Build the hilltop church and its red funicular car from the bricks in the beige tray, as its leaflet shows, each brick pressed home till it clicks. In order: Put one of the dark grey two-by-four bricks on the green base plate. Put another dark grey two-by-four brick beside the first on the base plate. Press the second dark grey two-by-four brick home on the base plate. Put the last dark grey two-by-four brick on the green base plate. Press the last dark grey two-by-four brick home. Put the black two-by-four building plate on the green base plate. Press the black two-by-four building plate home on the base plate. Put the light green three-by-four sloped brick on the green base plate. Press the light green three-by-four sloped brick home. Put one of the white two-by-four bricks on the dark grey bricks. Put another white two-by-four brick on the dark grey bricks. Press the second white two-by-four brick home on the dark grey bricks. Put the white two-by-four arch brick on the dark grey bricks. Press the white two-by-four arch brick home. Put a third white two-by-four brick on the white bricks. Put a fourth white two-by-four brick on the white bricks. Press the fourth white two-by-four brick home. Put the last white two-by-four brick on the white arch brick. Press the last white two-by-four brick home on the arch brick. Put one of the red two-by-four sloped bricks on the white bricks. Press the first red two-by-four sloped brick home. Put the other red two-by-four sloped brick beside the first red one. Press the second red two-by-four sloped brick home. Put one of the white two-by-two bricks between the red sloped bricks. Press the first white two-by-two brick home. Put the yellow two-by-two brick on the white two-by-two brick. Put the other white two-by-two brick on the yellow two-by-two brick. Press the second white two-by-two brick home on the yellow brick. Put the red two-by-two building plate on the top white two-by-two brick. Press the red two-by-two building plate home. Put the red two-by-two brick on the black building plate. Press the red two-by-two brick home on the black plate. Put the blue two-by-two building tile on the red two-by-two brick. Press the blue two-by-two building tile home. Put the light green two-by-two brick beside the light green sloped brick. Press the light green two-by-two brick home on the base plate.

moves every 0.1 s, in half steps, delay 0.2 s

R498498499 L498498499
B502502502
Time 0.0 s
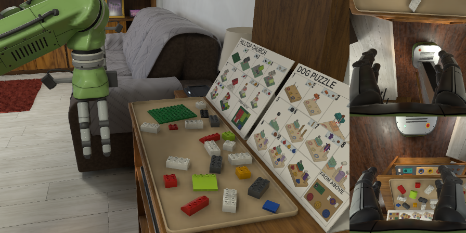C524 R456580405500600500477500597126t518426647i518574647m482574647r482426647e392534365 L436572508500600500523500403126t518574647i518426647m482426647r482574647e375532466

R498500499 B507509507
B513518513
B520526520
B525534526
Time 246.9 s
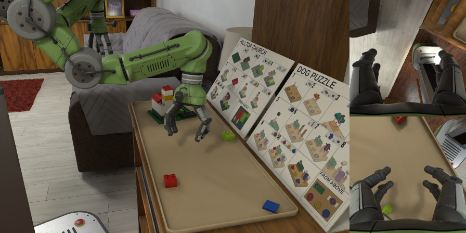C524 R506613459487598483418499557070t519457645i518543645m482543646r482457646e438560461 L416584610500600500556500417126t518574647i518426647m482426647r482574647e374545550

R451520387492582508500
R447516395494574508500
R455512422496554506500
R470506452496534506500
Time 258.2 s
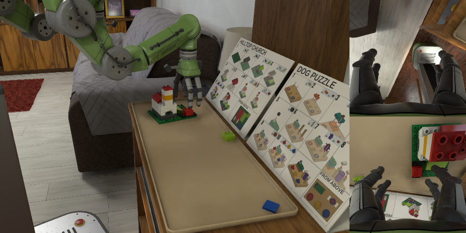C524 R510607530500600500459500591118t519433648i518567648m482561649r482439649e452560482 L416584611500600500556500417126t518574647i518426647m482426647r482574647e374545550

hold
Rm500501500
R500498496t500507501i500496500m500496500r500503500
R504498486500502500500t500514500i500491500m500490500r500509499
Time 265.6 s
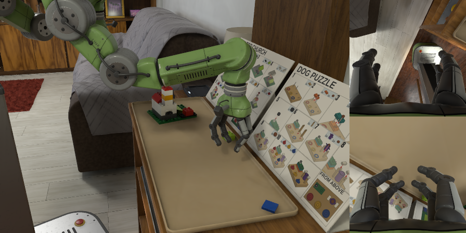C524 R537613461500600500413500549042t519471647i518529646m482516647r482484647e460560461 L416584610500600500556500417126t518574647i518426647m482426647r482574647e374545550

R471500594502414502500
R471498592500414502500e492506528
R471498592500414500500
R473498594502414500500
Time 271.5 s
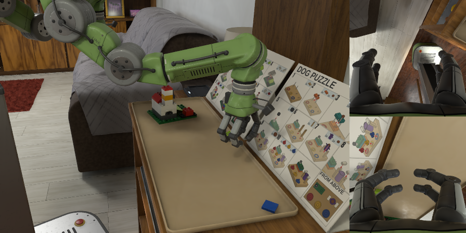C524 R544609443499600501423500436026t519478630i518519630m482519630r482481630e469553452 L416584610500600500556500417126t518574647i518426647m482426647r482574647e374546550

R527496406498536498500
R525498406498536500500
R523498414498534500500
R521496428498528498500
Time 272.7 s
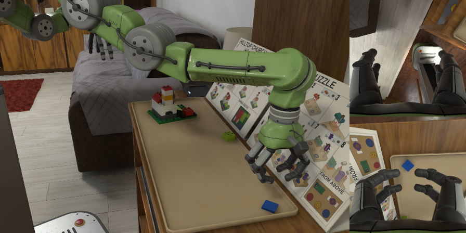C524 R555609405500600501402501480026t519478630i518521630m482521630r482479630e484539434 L416584610500600500556500417126t518574647i518426647m482426647r482574647e374546550

R496498502
R496498504
hold
hold
hold
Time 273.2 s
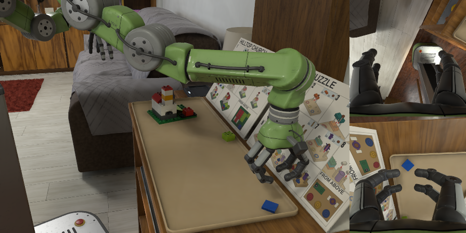C524 R555609405500600501402501480026t519478630i518521630m482521630r482479630e483539434 L416584610500600500556500417126t518574647i518426647m482426647r482574647e374546550

R498502500 L496504500
R498514500e500516502 L496516500e500514498
R496530502e500536502 L498534500e500532500
R496544502e500550502 L498546500e502546502
R500548500e502548500 L498550502e500550502
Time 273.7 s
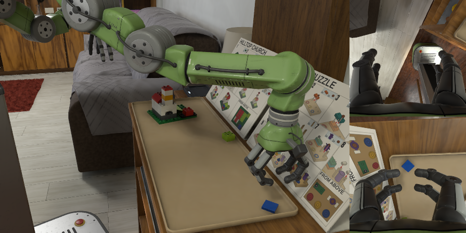C524 R555613405500600501402500480026t519478630i518521630m482521630r482479630e483543435 L416588610500600500556500417126t518574647i518426647m482426647r482574647e374549550

R498548500e502544500 L498550500e500550500
R498540500e500542500 L498544500e500544500
R496528500e500538500 L498530500e502534502
R496512500e500520500 L496514500
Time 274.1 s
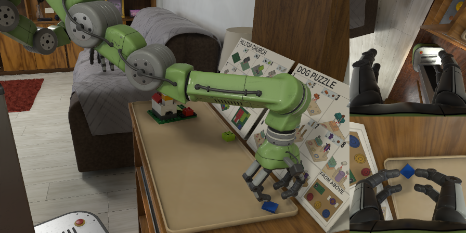C524 R555624405500600501402500480026t519478630i518521630m482521630r482479630e484553434 L416599610500600500556500417126t518574647i518426647m482426647r482574647e374560550

R498500500e502504500
hold
hold
hold
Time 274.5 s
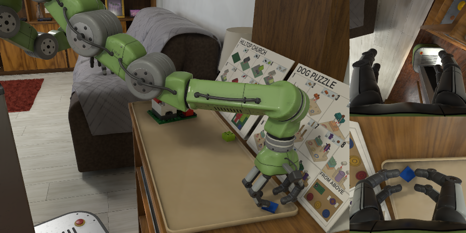C524 R555625405500600501402501480026t519478630i518521630m482521630r482479630e483556434 L416601610500600500556500417126t518574647i518426647m482426647r482574647e374562550

R498508500498500500500
R498518500
R498520500
R496516500
R496510500498500500500
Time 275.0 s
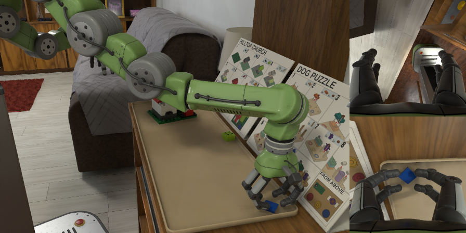C524 R555628405500600500402500480026t519478630i518521630m482521630r482479630e484556434 L416601610500600500556500417126t518574647i518426647m482426647r482574647e374562550

R498504502
R498500502500500500500
hold
hold
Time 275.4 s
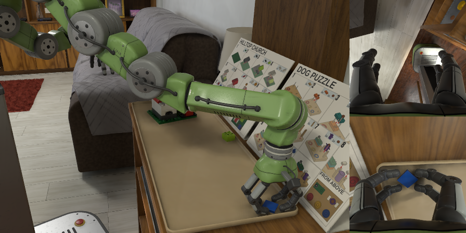C524 R555631405500600499402500480026t519478630i518521630m482521630r482479630e484556435 L416601610500600500556500417126t518574647i518426647m482426647r482574647e374562550

R498498500t500506500i500495500m500495500r500505500
hold
Ri500495500m500495500r500505500
Rt500503500i500495500m500495500r500505500
Ri500495500m500495500r500505500
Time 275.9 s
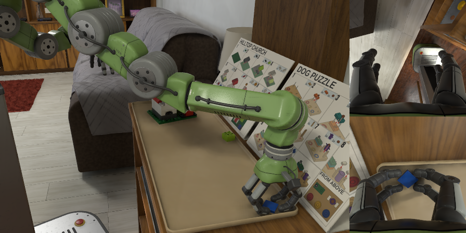C524 R555631405500600499402500480017t519484630i518517631m482517630r482483630e484556434 L416601610500600500556500417126t518574647i518426647m482426647r482574647e374562550

Rt500503500i500495500m500495500r500505500
Rt500503500i500499500m500499500r500501500
Rt500499500i500499499m500499499
Rt500501498i500495497m500495497r500505497
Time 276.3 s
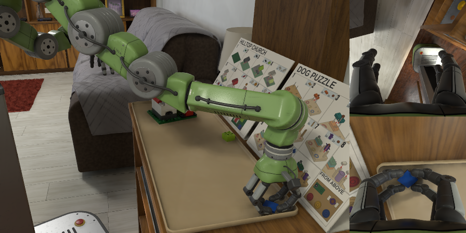C524 R555630405500600499402500480011t519486631i518513631m482514631r482486632e484556434 L416601610500600500556500417126t518574647i518426647m482426647r482574647e374562550

Ri500494497m500494497r500506497
Rt500502499
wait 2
R492490516500496500500
R484480536500492500500
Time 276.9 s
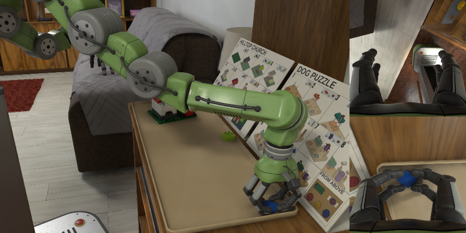C524 R555631405500600499402500480011t519486630i518513631m482513631r482486631e484556434 L416601610500600500556500417126t518574647i518426647m482426647r482574647e374562550

R475466568500486500500i500494497m500494497r500507496
R467452596500480500500
R459450614500476502500
R457456622500474502500
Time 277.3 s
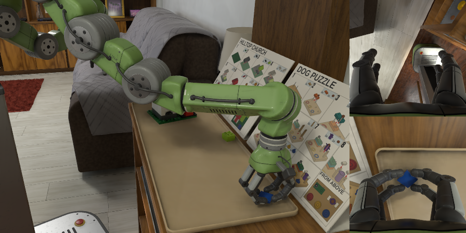C524 R551625416500600499404500472011t519486630i518513631m482513631r482486631e476565443 L416601610500600500556500417126t518574647i518426647m482426647r482574647e374562550

R457472624502474502500
R457486624502474504500
R457494624502472504500
R457498626502472502500
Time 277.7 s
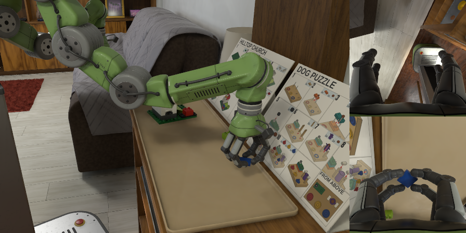C524 R543617443501600499411500454011t519486630i518513631m482513631r482486631e466571455 L416601610500600500556500417126t518574647i518426647m482426647r482574647e374562550

R455500626502474502500
R455500626502474502500
R457500626502472502500
R457498624502472502500
